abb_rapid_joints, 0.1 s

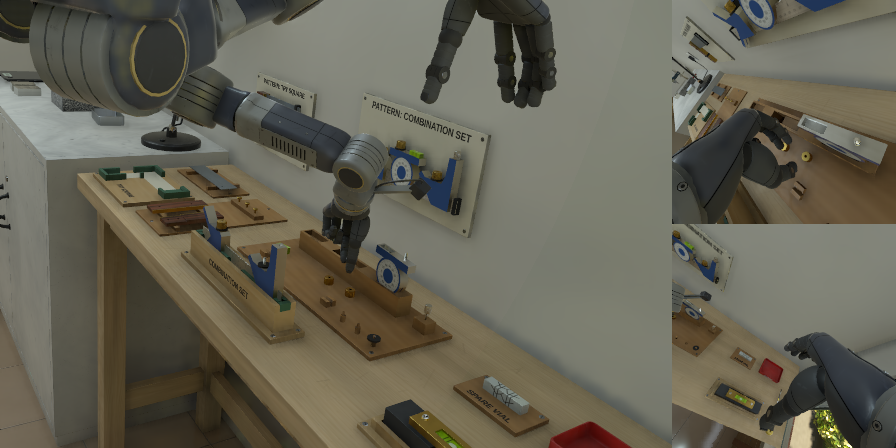R joints -27 107 55 109 -79 -113 -77, 411 -322 442, 0 0 -100, 100 0 0, 96, tips 15 -12 123, 21 106 124, 4 106 125, -13 107 122, -28 104 102. L joints -1 65 -85 53 34 -94 115, 581 56 70, 0 0 -100, -54 -84 0, 26, tips 15 -26 124, 24 -68 126, 6 -67 125, -10 -40 66, -21 -39 60. Torso joints 693. Base. Camera -96 -798 534, 56 75 -34, 82 -56 12
T_ROB_R: MoveAbsJ [-27.1,106.5,54.5,109.2,-79.4,-112.7,-77.2], vmax, fine, tool0;
T_ROB_R: g_MoveTo 96.0;
T_ROB_R: Set_thumb [15.0,-12.1,123.1];
T_ROB_R: Set_index [21.1,105.7,124.2];
T_ROB_R: Set_middle [4.0,106.3,125.3];
T_ROB_R: Set_ring [-12.5,106.7,121.6];
T_ROB_R: Set_little [-28.1,104.4,102.2];
T_ROB_L: MoveAbsJ [-1.2,65.3,-85.2,53.2,33.5,-94.2,114.9], vmax, fine, tool0;
T_ROB_L: g_MoveTo 26.3;
T_ROB_L: Set_thumb [14.8,-26.4,124.2];
T_ROB_L: Set_index [23.8,-68.0,125.9];
T_ROB_L: Set_middle [6.2,-67.4,125.1];
T_ROB_L: Set_ring [-9.6,-39.9,66.0];
T_ROB_L: Set_little [-21.0,-39.0,59.8];
Set_torso [693.2];
Set_base [0.0,0.0,0.0];

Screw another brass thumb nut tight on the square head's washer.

T_ROB_R: MoveAbsJ [-27.1,106.6,54.4,109.2,-79.5,-112.8,-77.2], vmax, fine, tool0;
T_ROB_L: MoveAbsJ [-8.7,65.6,-81.5,40.4,35.6,-95.1,120.5], vmax, fine, tool0;
T_ROB_L: g_MoveTo 26.6;
T_ROB_L: Set_thumb [14.7,-26.6,124.2];
T_ROB_L: Set_index [23.7,-68.3,125.4];
T_ROB_L: Set_middle [6.2,-67.7,124.7];
T_ROB_L: Set_ring [-9.6,-40.0,65.6];
T_ROB_L: Set_little [-20.8,-38.9,59.8];
Set_torso [692.4];
